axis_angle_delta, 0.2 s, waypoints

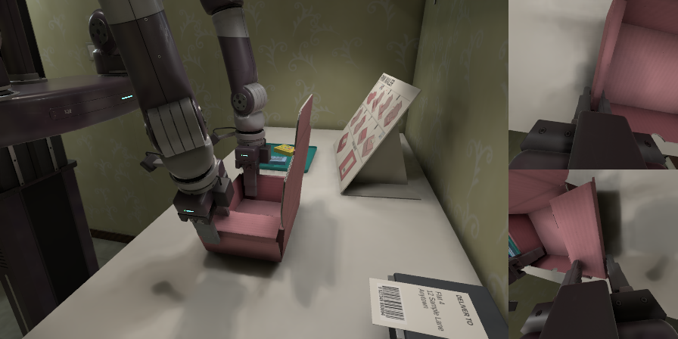R 438 -111 71, -2 44 -90, 0 -90 -44, 47. L 434 123 31, 0 3 -100, 1 -100 -3, 14. Base. Camera 647 -552 365, -27 89 -37, 96 28 -3

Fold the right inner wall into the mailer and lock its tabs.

right position: -0.1 1.6 -0.3; rotation: -1.00 0.00 0.00 9.7; gripper: 4.4
left position: 0.0 0.1 0.0; rotation: 0.99 0.11 -0.05 0.4; gripper: 0.9
base: 0.0 0.0 0.0
